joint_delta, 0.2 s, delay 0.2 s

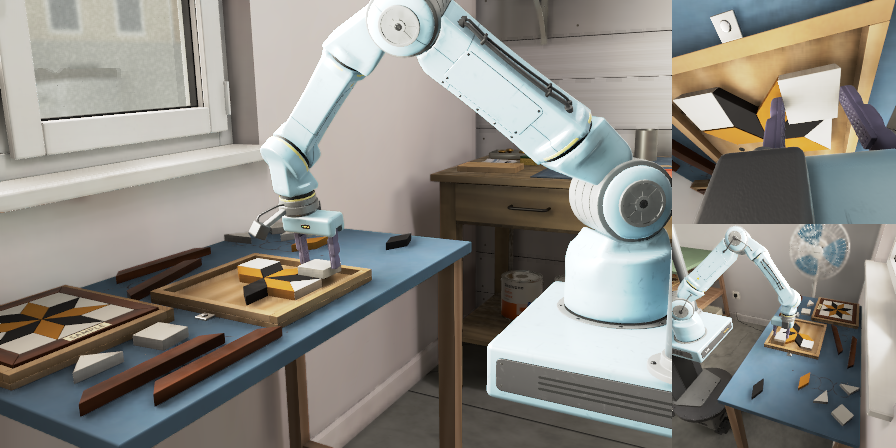R joints -39 44 -37 102 9 51 71, 561 97 829, 1 -17 -99, -100 1 -1, 55. Torso joints 441. Camera -136 1040 1146, 54 -81 -22, -83 -55 -4

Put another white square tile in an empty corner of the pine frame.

R503513506495509492502510
